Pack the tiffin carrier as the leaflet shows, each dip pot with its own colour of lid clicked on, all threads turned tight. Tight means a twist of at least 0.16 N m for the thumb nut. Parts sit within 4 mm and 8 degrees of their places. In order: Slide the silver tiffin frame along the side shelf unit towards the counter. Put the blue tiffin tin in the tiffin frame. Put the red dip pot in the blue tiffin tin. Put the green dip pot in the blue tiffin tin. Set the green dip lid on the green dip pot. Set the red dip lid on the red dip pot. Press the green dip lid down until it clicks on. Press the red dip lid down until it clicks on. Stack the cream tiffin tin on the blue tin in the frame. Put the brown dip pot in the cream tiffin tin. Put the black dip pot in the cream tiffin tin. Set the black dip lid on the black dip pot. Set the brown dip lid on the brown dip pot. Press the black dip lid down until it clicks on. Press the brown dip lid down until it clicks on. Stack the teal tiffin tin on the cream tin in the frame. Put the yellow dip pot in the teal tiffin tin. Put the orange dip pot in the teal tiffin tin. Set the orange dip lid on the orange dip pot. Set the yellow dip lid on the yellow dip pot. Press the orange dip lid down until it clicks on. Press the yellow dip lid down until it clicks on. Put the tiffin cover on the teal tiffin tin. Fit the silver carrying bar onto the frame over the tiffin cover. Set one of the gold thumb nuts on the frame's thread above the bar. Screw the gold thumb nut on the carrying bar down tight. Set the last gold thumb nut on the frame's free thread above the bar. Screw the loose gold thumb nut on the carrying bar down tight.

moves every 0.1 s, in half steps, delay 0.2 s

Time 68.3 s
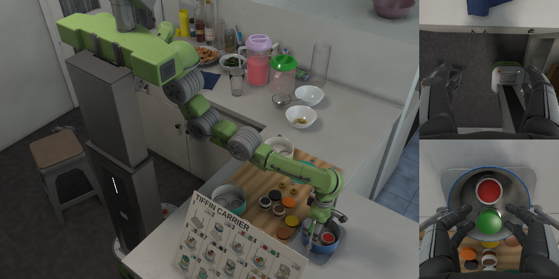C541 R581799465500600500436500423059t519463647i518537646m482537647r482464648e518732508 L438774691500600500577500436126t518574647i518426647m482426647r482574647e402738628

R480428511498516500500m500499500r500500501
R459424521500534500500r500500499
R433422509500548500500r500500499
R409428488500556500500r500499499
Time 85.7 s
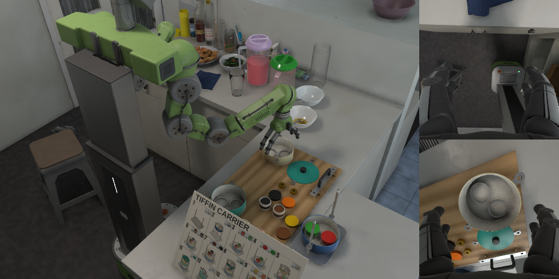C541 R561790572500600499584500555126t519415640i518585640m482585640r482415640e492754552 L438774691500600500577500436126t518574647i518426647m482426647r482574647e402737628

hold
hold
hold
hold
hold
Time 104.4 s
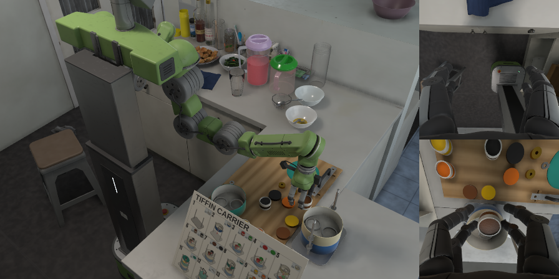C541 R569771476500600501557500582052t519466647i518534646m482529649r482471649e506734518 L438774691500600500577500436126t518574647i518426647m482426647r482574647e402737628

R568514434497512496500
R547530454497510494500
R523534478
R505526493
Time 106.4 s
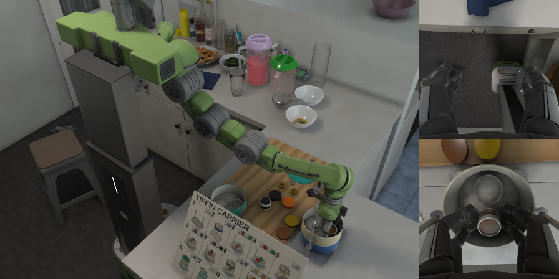C541 R587790460500600500564500576052t519466647i518534646m482529649r482471649e524733504 L438774691500600500577500436126t518574647i518426647m482426647r482574647e402737628

Rm500503500r500497500
Rm500505500r500495500
hold
Rm500505500r500495500
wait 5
R498470500
R496442501
R487430508500494500500m500498500r500502500
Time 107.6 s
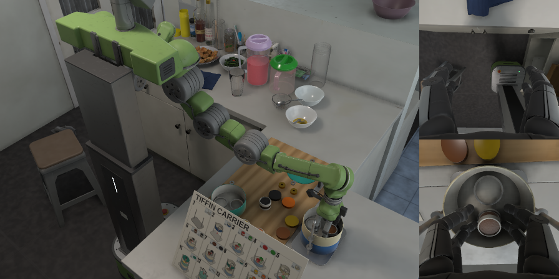C541 R587790460500600500564500576052t519466647i518534646m482531649r482469649e524733504 L438774691500600500577500436126t518574647i518426647m482426647r482574647e402737628

R471438523500484500500m500497499r500502499
R443452548500464500500m500499499r500500499
R416468568500446502500m500501499
R399490579502432502500m500501499r500498499
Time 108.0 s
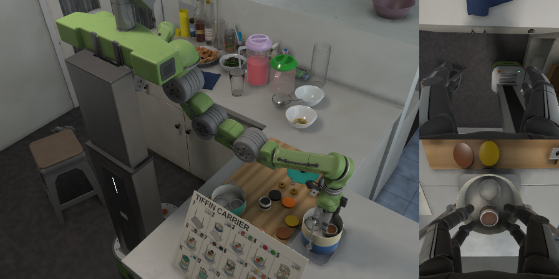C541 R585778462501600500561500580052t519466647i518534646m482532648r482468649e522731505 L438774691500600500577500436126t518574647i518426647m482426647r482574647e402737628

R395504580502426502500
R395528576503420504500m500500499r500500499
R398544571501416504500r500501499
R402560568501414504500
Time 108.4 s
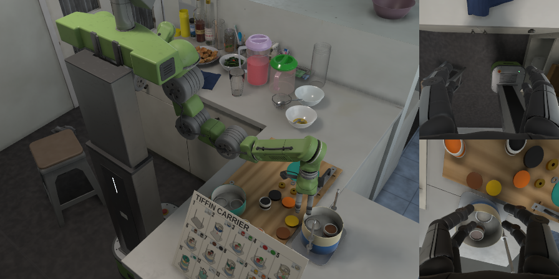C541 R564775479502600499515500599052t519466647i518534646m482532647r482466648e500739521 L438774691500600500577500436126t518574647i518426647m482426647r482574647e402737628

R407566565501414504500
R418564560503422504500
R433556549503432504500
R452540532500454502500
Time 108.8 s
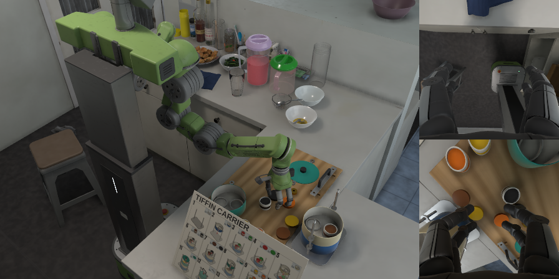C541 R547786491501600499463501593052t519466647i518534646m482532647r482468647e484745532 L438774691500600500577500436126t518574647i518426647m482426647r482574647e402737628

R473524519500472502500
R487510508
hold
hold
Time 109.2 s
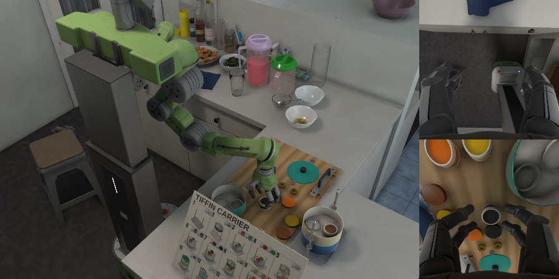C541 R536794498500600500433501574052t519466647i518534646m482532647r482468647e473748540 L438774691500600500577500436126t518574647i518426647m482426647r482574647e402737628

hold
R498518498m500502500r500498500e496492503 Le500502500
R497538496
R498542498
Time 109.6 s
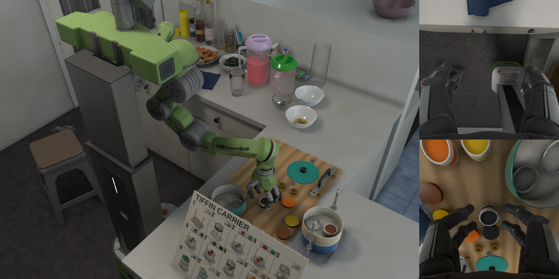C541 R536795498500600500432500573052t519466647i518534646m482532647r482468647e473748540 L438774691500600500577500436126t518574647i518426647m482426647r482574647e402737628

R498532498
R500516498
hold
hold
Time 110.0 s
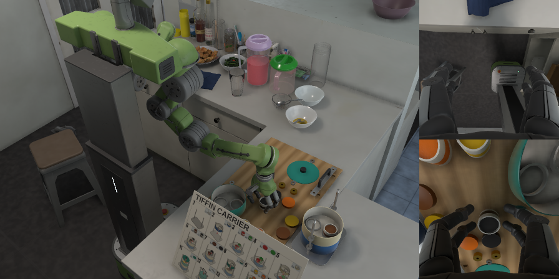C541 R536803498499600500432499573052t519466647i518534646m482534647r482466647e472750540 L438774691500600500577500436126t518574647i518426647m482426647r482574647e402737628

hold
Rm500497501r500503501
hold
Rm500497501r500503501
Rm500497501r500504501
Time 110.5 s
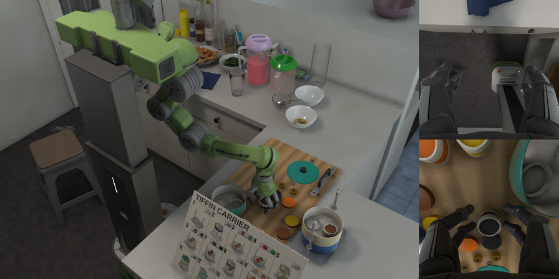C541 R536803498500600500432500573052t519466647i518534646m482532647r482468647e472750540 L438774691500600500577500436126t518574647i518426647m482426647r482574647e402737628

Rm500496501r500504501
Rm500496500r500504500
Rm500495500r500505500
Rm500494499r500506499
hold
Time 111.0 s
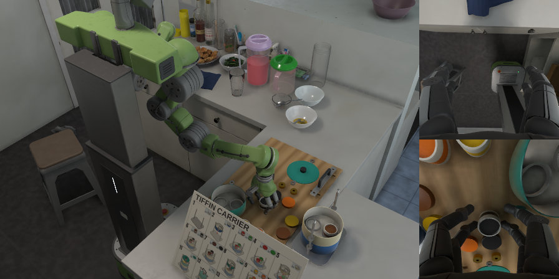C541 R536803498500600500432500573052t519466647i518534646m482529648r482471649e472750540 L438774691500600500577500436126t518574647i518426647m482426647r482574647e402737628

hold
R498488500
R498478500
R498466498
R498462498
R498474498
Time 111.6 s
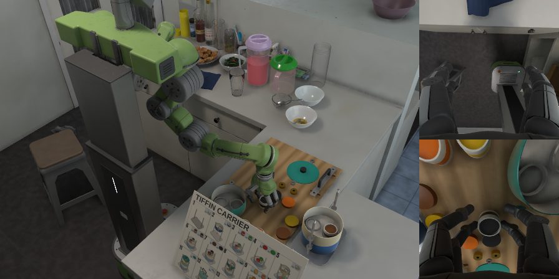C541 R536799498500600500432500573052t519466647i518534646m482529648r482471648e472748540 L438774691500600500577500436126t518574647i518426647m482426647r482574647e402737628

R498490500
hold
hold
R518482485500478500500
R538464470500454500500e544484471
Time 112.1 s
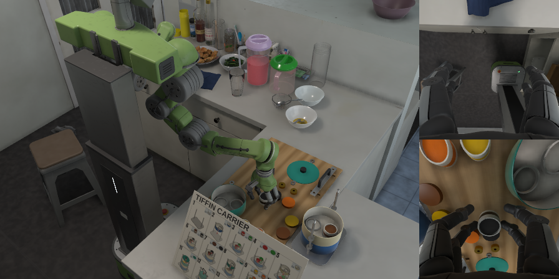C541 R536796498500600500432500573052t519466647i518534646m482529648r482471648e473747540 L438774691500600500577500436126t518574647i518426647m482426647r482574647e402737628

R560444456500430500500
R573436448500416500500e577462447
R582428440500410498500
R583432438502408498500
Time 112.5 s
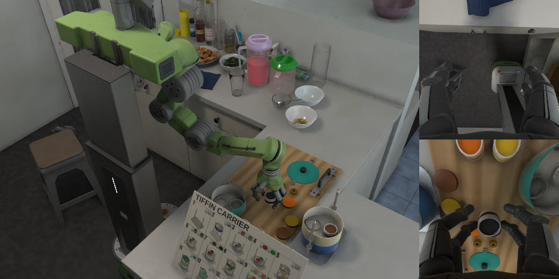C541 R545788492499600500410499544052t519466647i518534646m482529648r482471648e485741532 L438774691500600500577500436126t518574647i518426647m482426647r482574647e402737628

R585436436500406498500
R587444435500406498500
R591456433500406498500
R588470431499410496500
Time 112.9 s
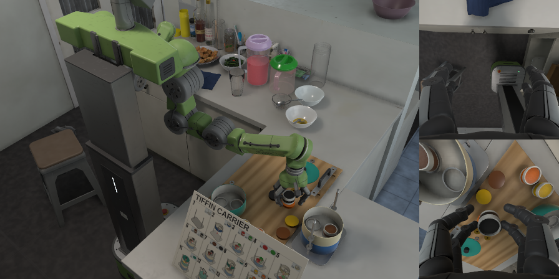C541 R560776481499600501401499488052t519466647i518534646m482529648r482471648e499731522 L438774691500600500577500436126t518574647i518426647m482426647r482574647e402737628

R574496442499424496500e567470451
R552518457499444496500
R525530478497470496500
R507524491
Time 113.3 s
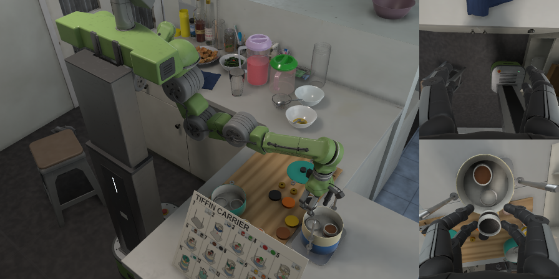C541 R578771468498600501426499433052t519466647i518534646m482529648r482471648e516718510 L438774691500600500577500436126t518574647i518426647m482426647r482574647e402737628

hold
R496504501499500496500
hold
hold
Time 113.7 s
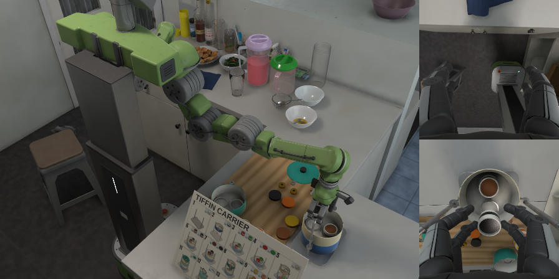C541 R582776465499600500436499424052t519466647i518534646m482529648r482471648e518720508 L438774691500600500577500436126t518574647i518426647m482426647r482574647e402738628

R500514498
R499526496
R497534496
R498536498
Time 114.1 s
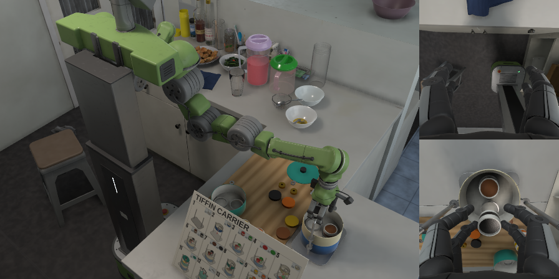C541 R582778465500600500436500423052t519466647i518534646m482529648r482471648e519722508 L438774691500600500577500436126t518574647i518426647m482426647r482574647e402738628

R496540501
R496538501
R498530498
R498522500
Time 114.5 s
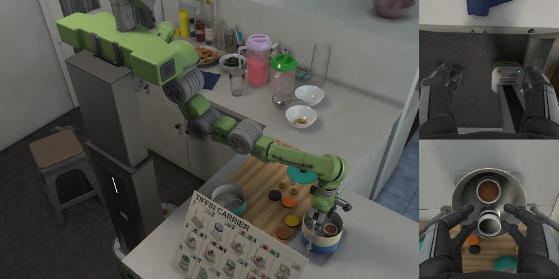C541 R582785465500600500436500424052t519466647i518534646m482529648r482471648e518725508 L438774691500600500577500436126t518574647i518426647m482426647r482574647e402738628

R498510500
hold
hold
hold
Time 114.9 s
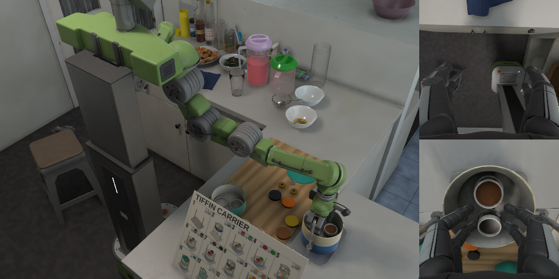C541 R582790464500600500436500423052t519466647i518534646m482529648r482471648e518727508 L438774691500600500577500436126t518574647i518426647m482426647r482574647e402738628

Rm500502500r500498500
Rm500504500r500496500
Rm500505500r500495500
Rr500495500
Rm500505500
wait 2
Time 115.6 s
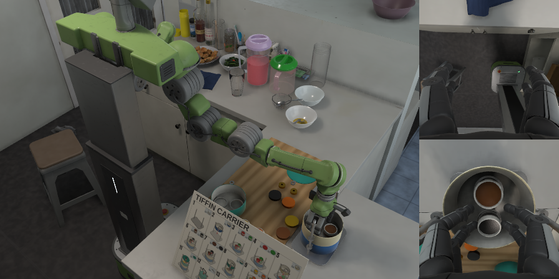C541 R582790464500600500436500423052t519466647i518534646m482531648r482469648e518727508 L438774691500600500577500436126t518574647i518426647m482426647r482574647e402738628

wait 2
R496472501
R494444501
R489428508
R479434518500502502500m500497499r500502499
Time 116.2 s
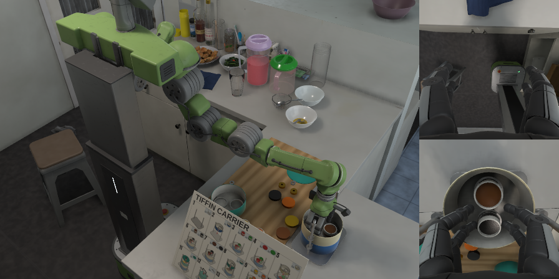C541 R582789464500600500436500423052t519466647i518534646m482533648r482468648e518727508 L438774691500600500577500436126t518574647i518426647m482426647r482574647e402738628

R456452543500504502500m500498499r500502499
R438470571500508502500r500501499
R432498592502510502500r500500499
R435520598502510502500
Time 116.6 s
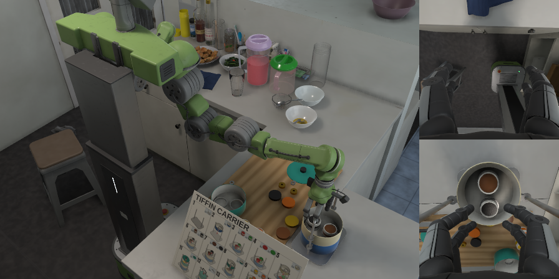C541 R576775470500600499434500425052t519466647i518534646m482533647r482467648e510725515 L438774691500600500577500436126t518574647i518426647m482426647r482574647e402738628

R441548597502508502500
R448564591
R453574588503504504500m500500499
R457576584503504504500
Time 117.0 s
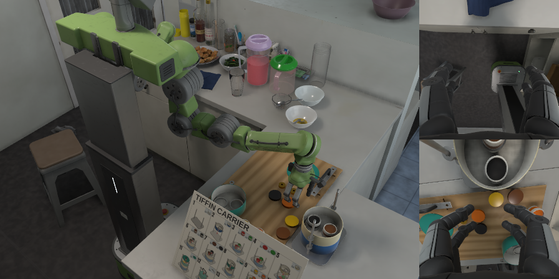C541 R564781490501600499430500429052t519466647i518534646m482533647r482467647e495734528 L438774691500600500577500436126t518574647i518426647m482426647r482574647e402738628

R461568573502504502500
R467554560
R478536540500502500500
R487522522
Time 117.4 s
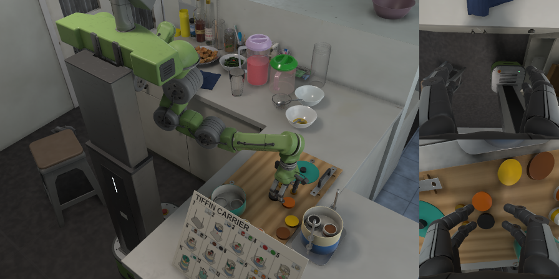C541 R556794504500600500428500431052t519466647i518534646m482533646r482467647e487741535 L438774691500600500577500436126t518574647i518426647m482426647r482574647e402738628

R493510509
hold
hold
R500514498t500497500i500502500m500504500r500496500
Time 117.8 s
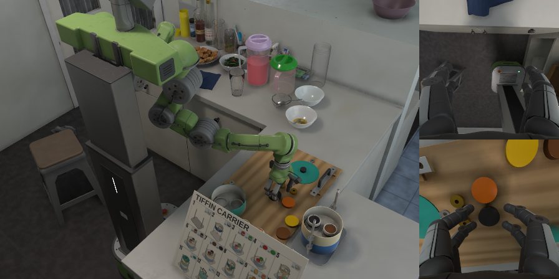C541 R553799510500600500427499431052t519466647i518534646m482533646r482467647e482745538 L438774691500600500577500436126t518574647i518426647m482426647r482574647e402738628

R499530496t500496500i500503500m500505500r500495500
R499532496
R498524498
R498512500
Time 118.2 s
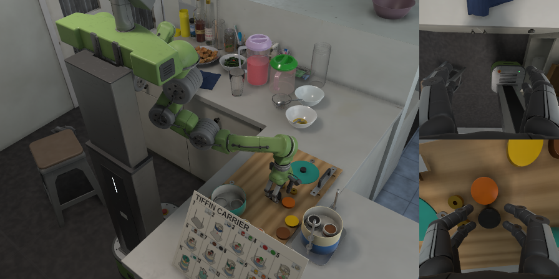C541 R554802510499600500427499431056t519464647i518535646m482535646r482465647e482746538 L438774691500600500577500436126t518574647i518426647m482426647r482574647e402738628

hold
hold
Rm500496500r500505500
R498500498m500497501r500503501
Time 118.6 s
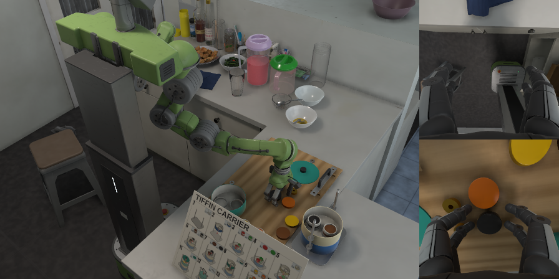C541 R554806510500600500427500431059t519462647i518537646m482537646r482463647e482747538 L438774691500600500577500436126t518574647i518426647m482426647r482574647e402738628

hold
Rm500497501r500503501
Rm500497501r500504500
Rm500497501r500504500
Rm500496500r500504500
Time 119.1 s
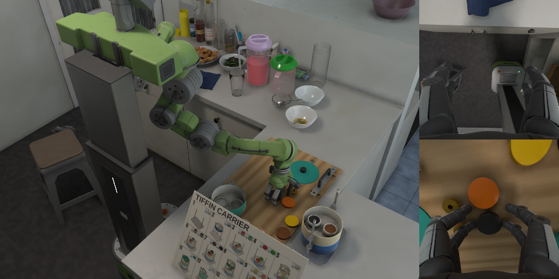C541 R554806510500600500427500431059t519462647i518537646m482534647r482466648e482747538 L438774691500600500577500436126t518574647i518426647m482426647r482574647e402738628

Rr500504500
Rm500495500
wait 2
R498488498r500504500
R498476500
R498466498
R498464500
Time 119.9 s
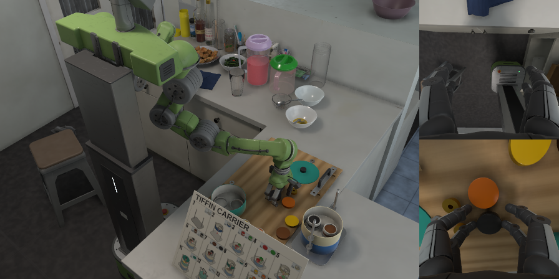C541 R554805510500600500427500431059t519462647i518537646m482532648r482468648e482746538 L438774691500600500577500436126t518574647i518426647m482426647r482574647e402738628

R498474498
hold
hold
hold
